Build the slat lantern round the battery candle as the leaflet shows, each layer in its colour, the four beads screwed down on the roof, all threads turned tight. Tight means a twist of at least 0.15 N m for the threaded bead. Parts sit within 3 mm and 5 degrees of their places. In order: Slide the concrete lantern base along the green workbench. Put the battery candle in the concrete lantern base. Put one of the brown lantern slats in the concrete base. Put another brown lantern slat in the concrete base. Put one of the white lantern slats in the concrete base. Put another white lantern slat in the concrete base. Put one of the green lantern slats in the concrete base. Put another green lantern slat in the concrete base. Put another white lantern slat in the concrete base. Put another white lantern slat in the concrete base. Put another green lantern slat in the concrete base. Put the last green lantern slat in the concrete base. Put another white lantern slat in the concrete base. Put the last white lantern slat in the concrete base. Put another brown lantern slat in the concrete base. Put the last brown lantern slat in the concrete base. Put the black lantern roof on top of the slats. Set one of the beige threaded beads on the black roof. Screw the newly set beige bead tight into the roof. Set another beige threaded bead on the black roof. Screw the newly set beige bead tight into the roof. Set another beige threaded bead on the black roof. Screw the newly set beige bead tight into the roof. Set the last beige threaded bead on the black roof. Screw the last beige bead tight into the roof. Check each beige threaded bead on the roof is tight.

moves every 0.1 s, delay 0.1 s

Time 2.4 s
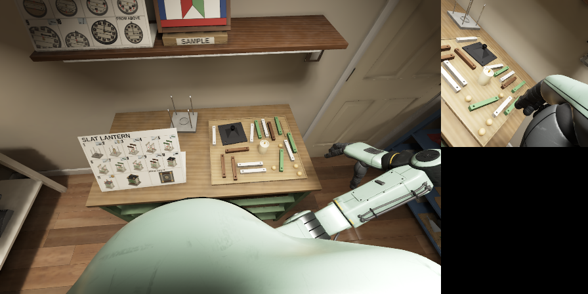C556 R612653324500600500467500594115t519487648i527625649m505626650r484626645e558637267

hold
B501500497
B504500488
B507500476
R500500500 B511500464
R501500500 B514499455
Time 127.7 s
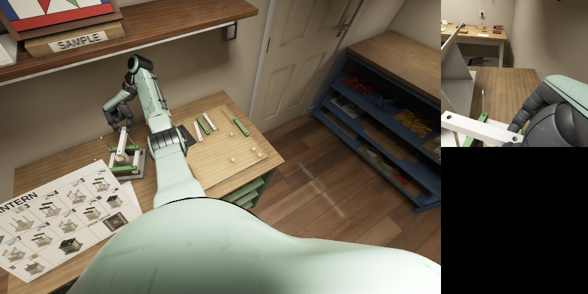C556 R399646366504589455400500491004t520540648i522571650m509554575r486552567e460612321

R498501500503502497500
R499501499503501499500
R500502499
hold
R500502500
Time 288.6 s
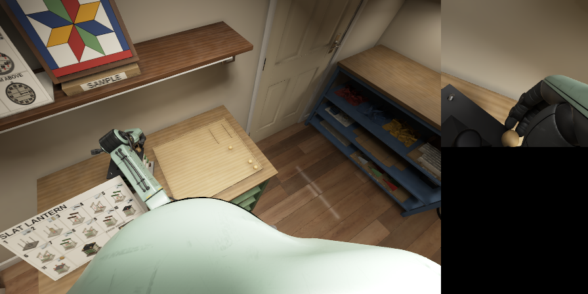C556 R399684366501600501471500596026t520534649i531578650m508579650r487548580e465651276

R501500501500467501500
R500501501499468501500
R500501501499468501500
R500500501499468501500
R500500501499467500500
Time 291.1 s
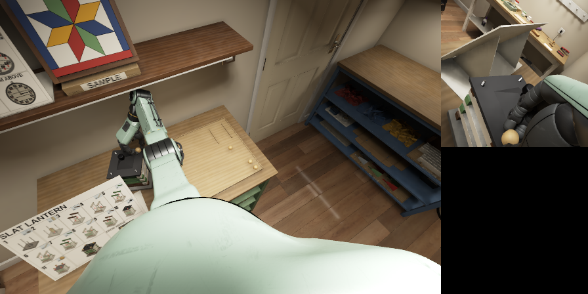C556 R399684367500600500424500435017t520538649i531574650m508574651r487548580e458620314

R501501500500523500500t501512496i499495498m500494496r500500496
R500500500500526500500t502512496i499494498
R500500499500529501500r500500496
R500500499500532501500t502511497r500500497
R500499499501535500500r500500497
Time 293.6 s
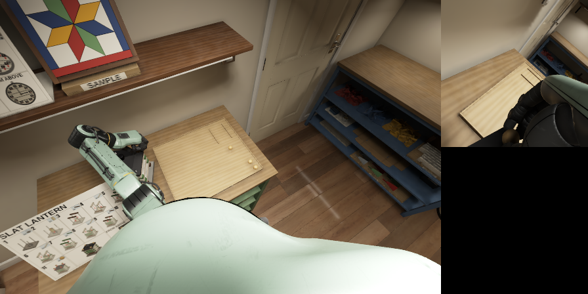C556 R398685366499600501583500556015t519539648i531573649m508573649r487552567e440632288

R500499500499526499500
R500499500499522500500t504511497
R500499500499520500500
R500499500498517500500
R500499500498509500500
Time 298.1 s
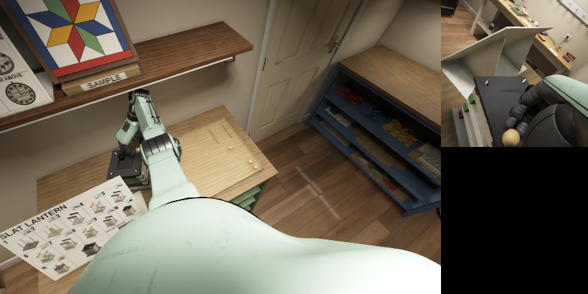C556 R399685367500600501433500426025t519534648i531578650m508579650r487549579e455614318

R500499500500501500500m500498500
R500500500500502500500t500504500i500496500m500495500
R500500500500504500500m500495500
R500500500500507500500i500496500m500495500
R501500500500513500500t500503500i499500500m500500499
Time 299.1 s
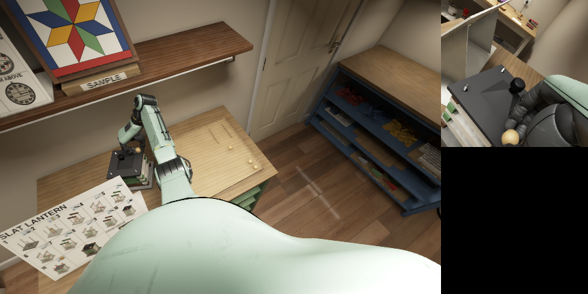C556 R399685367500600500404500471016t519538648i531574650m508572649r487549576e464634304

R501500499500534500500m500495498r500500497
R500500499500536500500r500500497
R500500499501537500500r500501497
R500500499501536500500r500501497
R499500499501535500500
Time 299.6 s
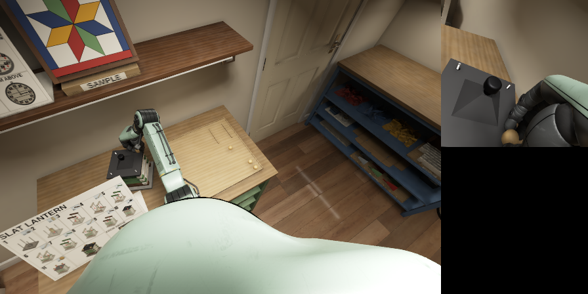C556 R399684367500600500408500539016t519539648i531575650m508573650r487550571e469648287

R499500499500534500500t501511497r500501497
R499500499500533500500
R499500499501532499500
R499500499501532499500r500501499
R499500499500532499500
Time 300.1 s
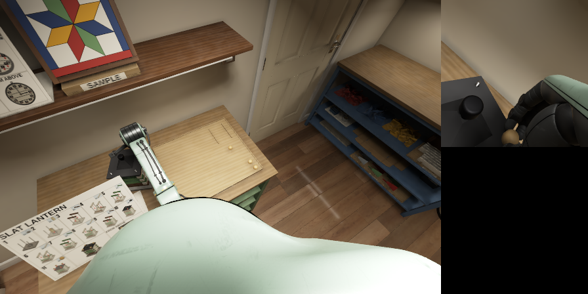C556 R399685366499600500450500586016t519539648i531574650m508573650r487551568e468652277

R499500499500533499500
R499500499500533499500
R499500499500534499500
R499500500500536499500
R499500500500537499500
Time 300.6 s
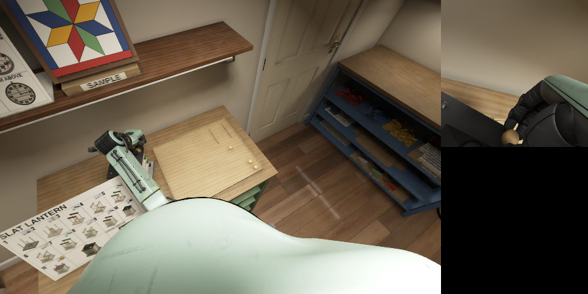C556 R399685366499600500513500599016t519539648i531574650m508573650r487551568e459649277

R499500500500538499500
R499500500500538499500
R499500500499538499500
R499500500499537499500
R499499500499533499500
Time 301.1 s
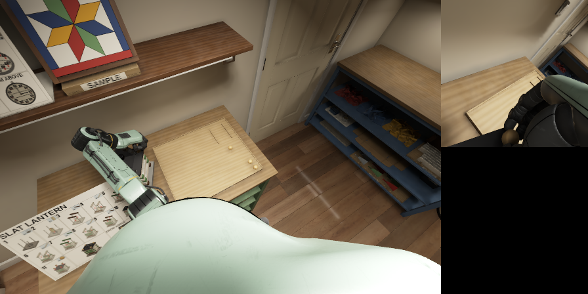C556 R398685366499600501571500570016t519539648i531574650m508573649r487551568e446639284

R499499500499530499500
R499499500498526499500
R500499500498522499500
R500499500499520500500
R500499500499516500500
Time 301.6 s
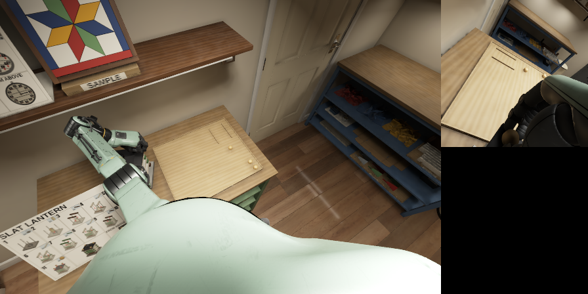C556 R398685366500600501597500526016t518539648i531574649m508573649r487551568e434621295

R500499500499508500500
Rt503508498i500496499m500497499
Rt503507498
hold
Rt501505499i499497499m500498499
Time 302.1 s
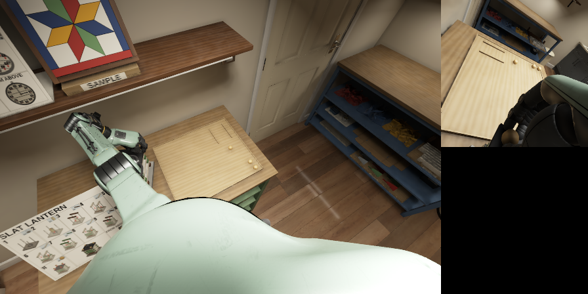C556 R398685366500600500599500515016t519538648i531574650m508573650r487551568e431613300

Rt500501500i500499500m500499500
R500500501500498500500t499500500i500501500m500501500
R501500501500495500500t500499500
R501500501500491500500i500501500m500501500
R500500501500484500500t500499500i500502500m500501500
R500500500500479500500m500502500
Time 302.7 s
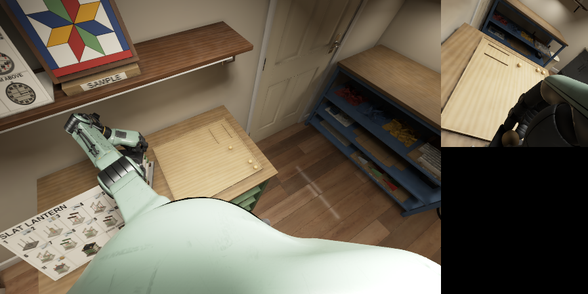C556 R398684367500600500597500526020t519536649i531576650m508575650r487551568e434620296

R501500499500477500500t500499500
R501500499501473500500
R500501500501470500500
R500501500500467500500m500502500r500499503
R501501500500463500500t501500500r500498505
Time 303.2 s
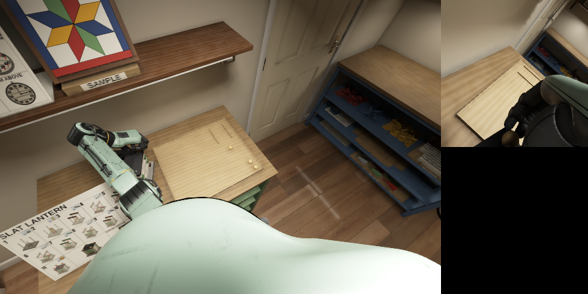C556 R398684367500600500571500571023t518535648i531577650m508576650r487551568e445638284

R502501500501462500500r500498506
R501500499501462500500
R500500499500462501500
R501501500500464501500r500500501
R501501501500465501500t500499500r500500503
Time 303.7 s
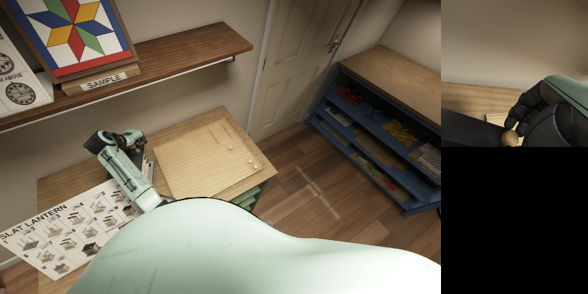C556 R399684366501600500505500600024t519535649i531577650m508578650r487549574e461650276

R500500501500466501500i499501500r500499504
R500500500500467501500r500499504
R500500500500467501500
R500501501499467501500
R500501501499468501500
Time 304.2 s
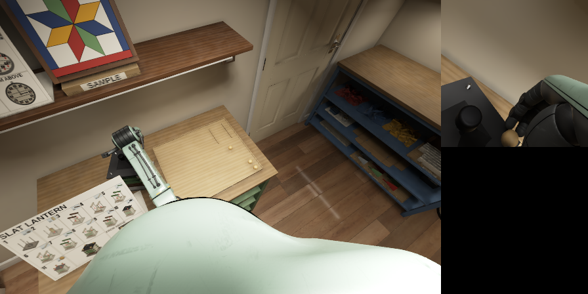C556 R399684366501600501443500582025t519534649i530578650m508578650r487548579e468652278

R501500501499468501500
R501500501499467500500
R500500501499465500500
R500501501499464501500
R500500501498464501500
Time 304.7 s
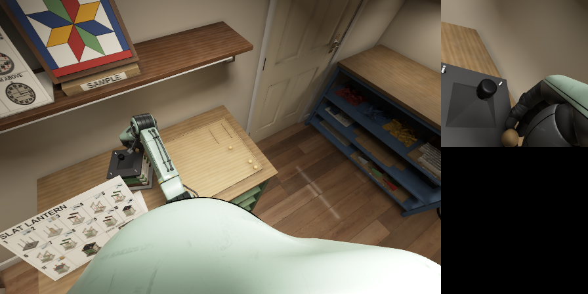C556 R399685367501600502405500530025t519534649i530578650m508578650r487548579e469646290

R500499501498465500500
R500499500499477500500
hold
R500499499499499500500
hold
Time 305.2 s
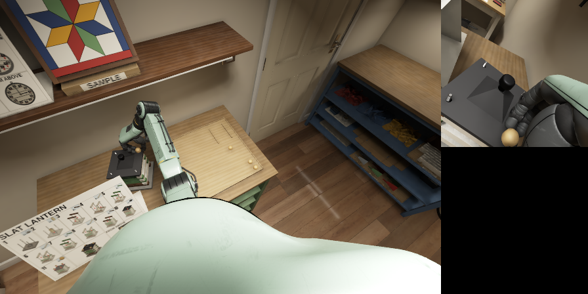C556 R399685367500600501401500489025t519534649i530578650m508578650r487548579e467639298

R500500500t500501500i500499500m500498500
Rt500505500i500496500m500495500
R499501499500501500500m500495500
R499500498500504500500t500504500i500496500m500495500
R500500498500507500500t500501500i500499500m500499500
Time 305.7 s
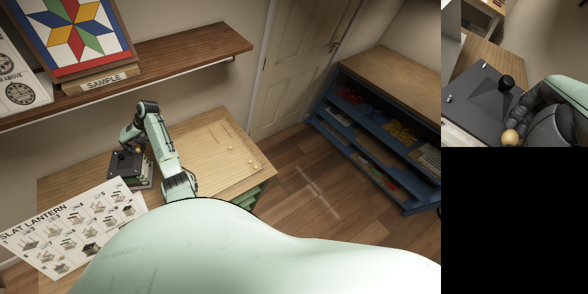C556 R399685367500600501400500490019t519537649i530575650m508574650r487548579e467640298

R500500498500519500500t502506498i500498499m500498498r500501499
R500500499500532500500t502511497i500497499m500495498r500500497
R501500498500536500500t503514496i499496498m500494497r500500496
R500499498500535500500t502512497i499497499m500493497
R499500499500534500500i499496499m499492497r500500497
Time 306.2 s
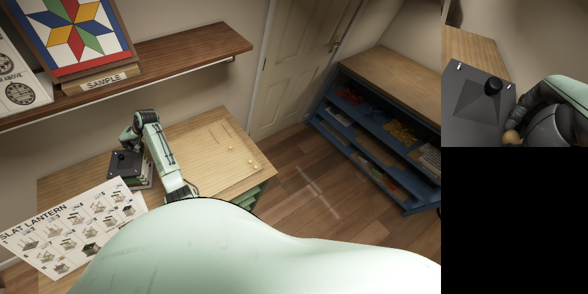C556 R399685366500600500408500538016t519539648i530574649m508575650r487548576e469649285

R499499499501535500500r500500497
R500499499501534500500r500500497
R500499499501534500500r500501497
R499499499501534500500
R499499499500534500500i499495499r500501497
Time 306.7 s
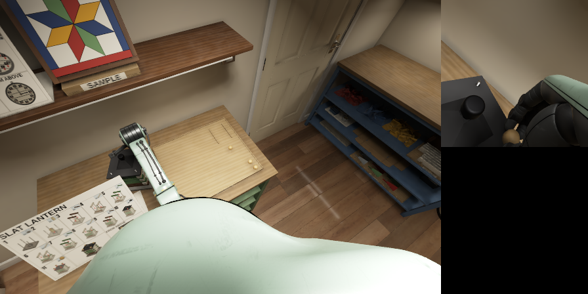C556 R399685366500600500450500587015t519539648i530574650m507574650r487549571e467652276

R499499499500534500500
R499499500501534499500
R499499500500535499500r500502499
R499499500500536499500
R499499500500537499500
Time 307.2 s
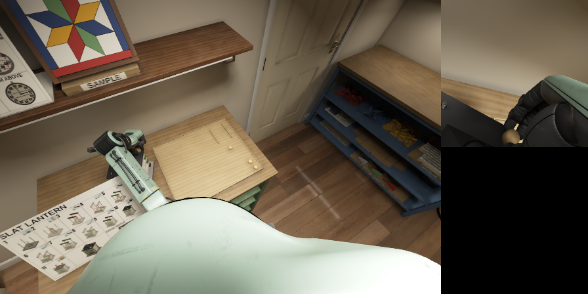C556 R399685366499600500507500600015t519540648i530574650m507573650r487550568e460649276

R500499500500539499500
R500499500500539499500
R500499500500538499500
R500499500499535500500
R500499500499531500500
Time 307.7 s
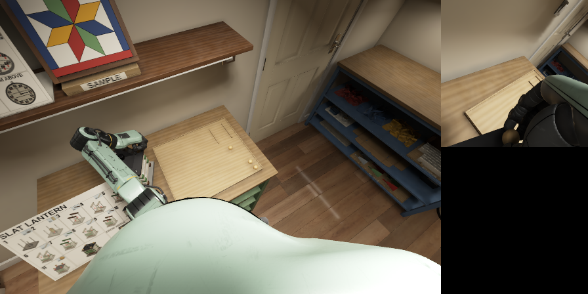C556 R398685366500600501577499564015t518540648i531574650m507573650r487552568e441633287

R501499500500528500500t504507499i499497499m501496499r500500499
R501498499500518500500
R501498499499507500500t504507498
Rt503508498i499495499
Rt503510497i499494498m499496498
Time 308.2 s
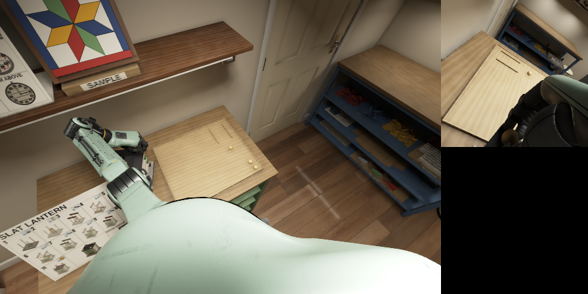C556 R398685366500600501594500535016t519539649i531575650m508573650r487551567e435623293

R500499500t503509497i499495498
R500499500500499500500t501504499i500498499m500499499
R500499500t500499500i500501500m501501500
R500499500500497500500
R500499500500493500500t500499500i500501500m500501500
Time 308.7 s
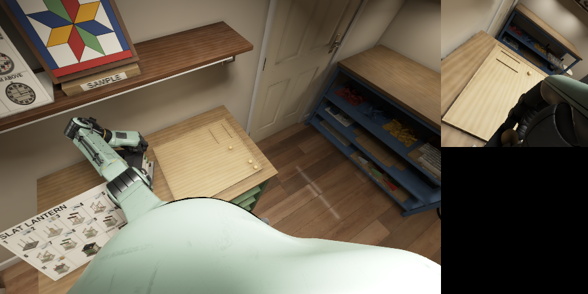C556 R398685366500600500593500536018t519537649i531576650m508573650r487551567e435624293

R500500500500484500500t500499500i500501500m500501500
R500500500500475500500t500498500i500502500m500503500
R500501499500470500500t500496500i500503500m500504500
R500501499501468500500t500497500i500501500
R501501500501467500500t500499500
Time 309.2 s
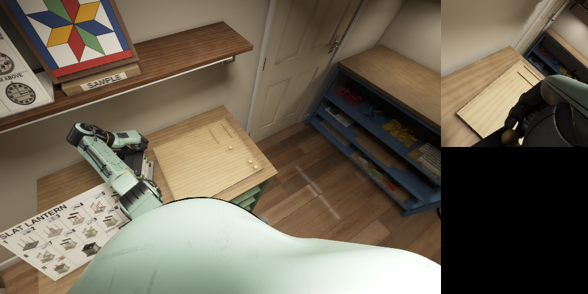C556 R398685366500600500575500566024t519535649i531578650m508576650r487551567e442635286

R501501500500467500500
R501501499500467500500m500499500
R501501500500467501500m500501500r500498505
R501501500500468501500m500501500r500498506
R501501500500469501500r500499507
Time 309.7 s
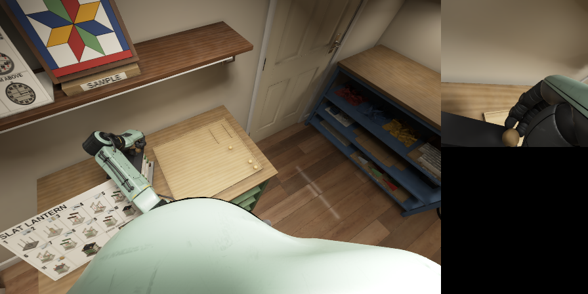C556 R398685366501600500520500598025t519534649i531578650m508578650r487551568e457648277

R500501500500479501500r500499507
R500500500500492501500r500499506
hold
hold
Rt500502500i500497500m500498500r500500501
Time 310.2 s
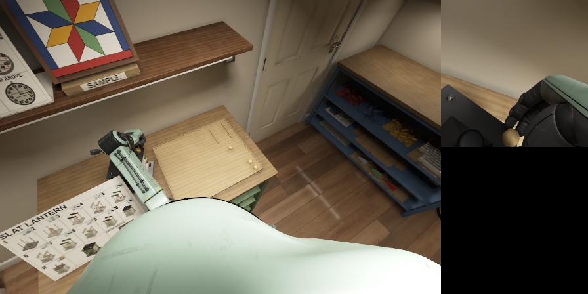C556 R399685366500600500488500599026t519534649i531578650m508579650r487548579e463651275

Rt500505500i500495500m500495500
Ri500495500
Rt500504500i500499500m500498500
Rt500501499i499498499
Rt501509497i499494498m499495498r500500498
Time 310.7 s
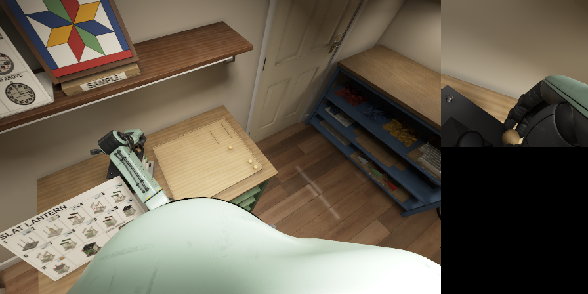C556 R399685366500600500489500599019t519538648i531575650m508576650r487548580e463651275

Rt502517494i498490497m499491496r500500496
Rt502521493i498488496m499489495
R500500500500501500500r500500496
R501500500500506500500r500500497
R501500501500514500500r500500497
R501500501500524500500m500490496r500501497
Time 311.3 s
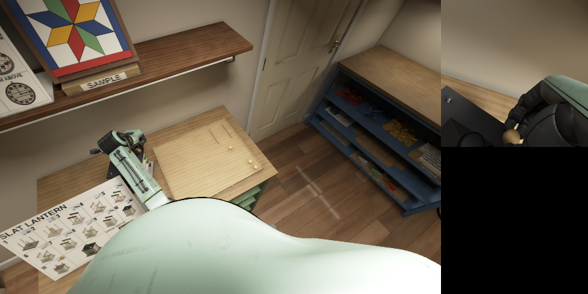C556 R399685366500600500496500600015t518540648i531574650m508574649r487549574e461650276

R501500500500531499500
R500500501500534499500t505520494r500501497
R501500501500535500500
R502500501500535500500t508519494r500501497
R502500501500531499500
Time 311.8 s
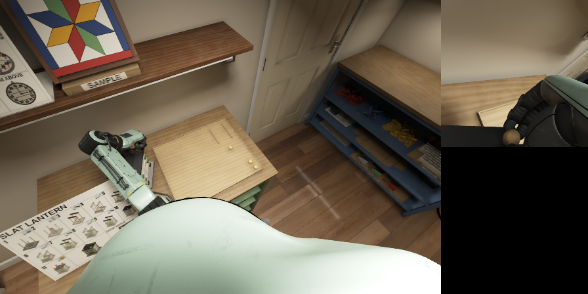C556 R399685366499600501554500584013t515540648i531572649m508573649r487550569e448641282

R502499500499518499500
Rt509520494r500501499
R502499500
hold
Rt506513496i499494498m500495498
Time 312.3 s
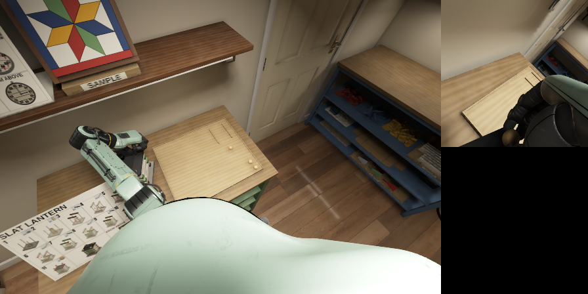C556 R399685366500600500571500570013t516540648i531572649m508572649r487551567e444637285

R501500500500500500500t501503499i500498499m500499499
Rt500499500i500501500m500501500
hold
Rt500499500i499501500m500501500
R501500500m500501500
Rt500497500i500504500m500504500
Rt502495500i500506500m500505500r500498505
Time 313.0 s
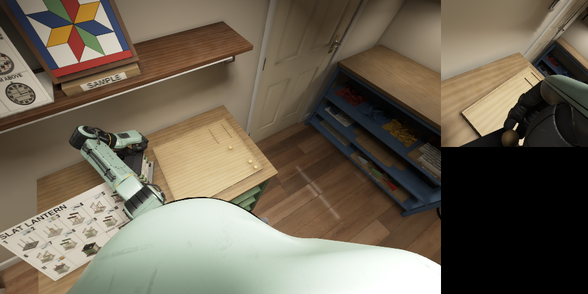C556 R399685366500600500571499570019t516537648i531575649m508574649r487552567e444637285

Rt503495500i500507500m500505500r500497507
Ri500503501m500503501r500498509
R500496500500499500500t502497501r500499507
R504486501500495500500t502498501
R513481503500491500500r500500502
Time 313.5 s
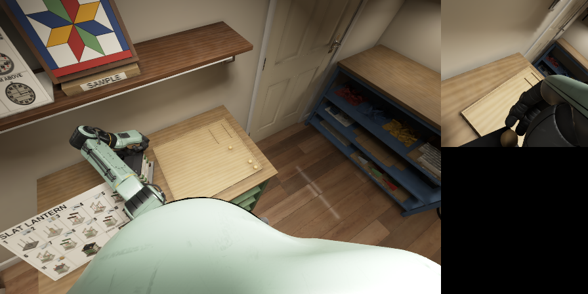C556 R399684366500600500571500571031t519531648i531581650m508580650r487548577e444637285

R530494508500488500500t500501500r500500501
R545508511500486500500r500500501
R550514513500485500500
R550514513500485500500
R549514512500485500500
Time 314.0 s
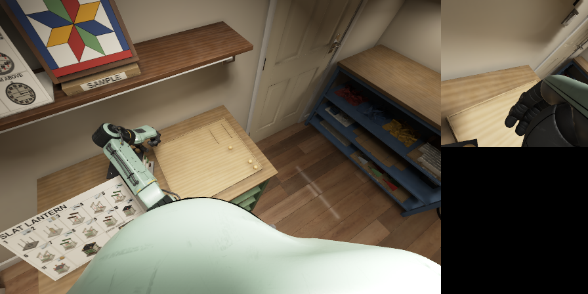C556 R416683371500600500552500585030t520531649i531581650m508580650r487548579e459647280

R548514512500485500500
R548514512501485500500
R549514512501485500500
R549514513501485500500
R549514513501486500500
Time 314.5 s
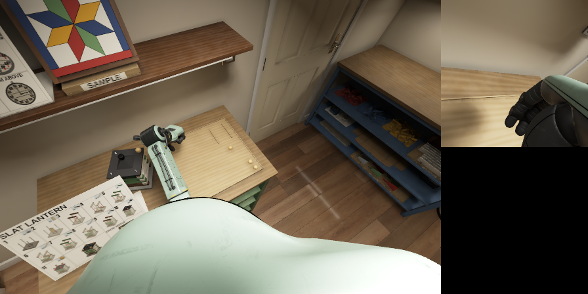C556 R446692379500600500522500598030t519531649i531581650m508580650r487548579e481657273

R549513512500486500500
R549514512500485500500
R549514513501485500500
R549514512501485500500
R549514512500485499500
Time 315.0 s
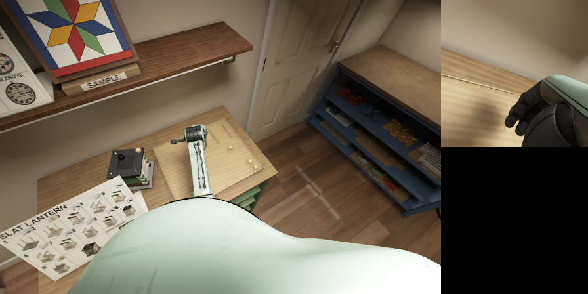C556 R474700386500600500492500600030t519531649i531581650m508580650r487548579e492657273

R549513512500485499500
R549513513501485500500
R548514512501485500500
R549513512500485500500
R545515512500487500500
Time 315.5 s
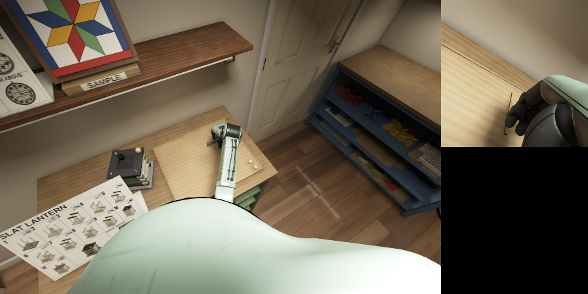C556 R501707393500600500463500593030t519531649i531581650m508580650r487548579e504653284

R533520509500490499500
R519521505500494499500
R507512501
R501503499
hold
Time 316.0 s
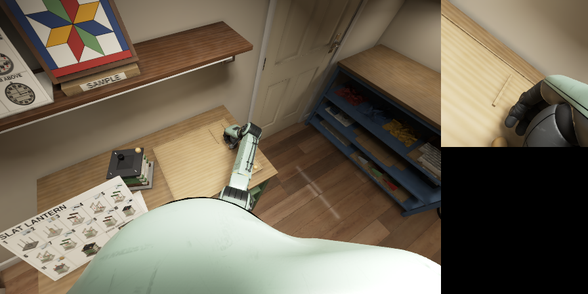C556 R514716396500600500451500587030t519531649i531581650m508580650r487548579e510649290

hold
R500509501
R500517501
R499520500
R499517500
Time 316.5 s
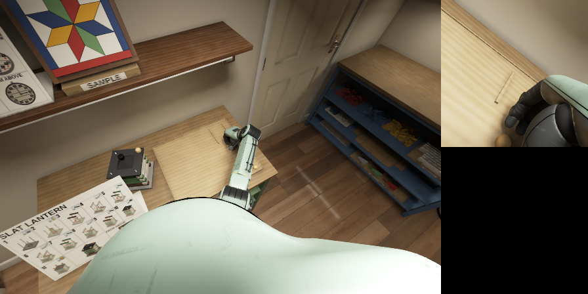C556 R514721396500600500452500588030t519531649i531581650m508580650r487548579e510648291

R500510500
hold
hold
hold
Rt500502500i500497500m500498500
Rt500505500i500494500m500495500
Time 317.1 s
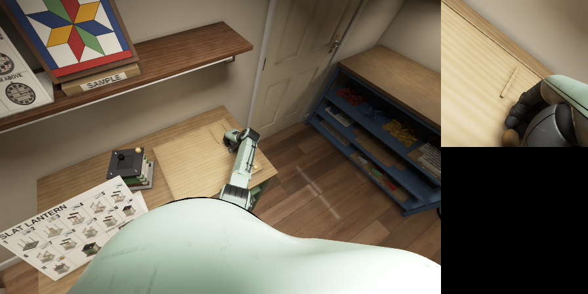C556 R514725396500600500452500588030t519531649i531581650m508580650r487548579e510647292

Rt500505500i499493500m500495500
Rt500505500i499493500m500495500
Rt500504500i500493500m500495500
Rt500499500i500499499m500495500
Rt500503499i500497499m500499499
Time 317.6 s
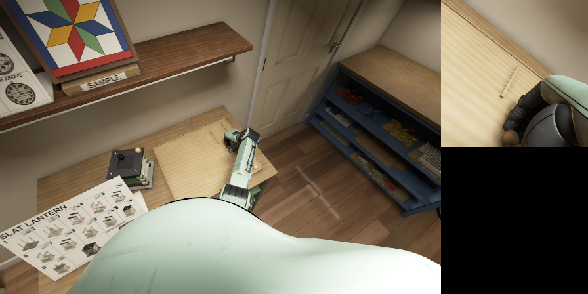C556 R514724397500600500452500588018t519536649i531572651m508573650r487548579e510648292

Rt501508498i499496499m500499499r500500499
R499498500500499500500r500500496
R498484499i499496499m500498499
R494470497500498500500r500500496
R483466491500493500500r500500497
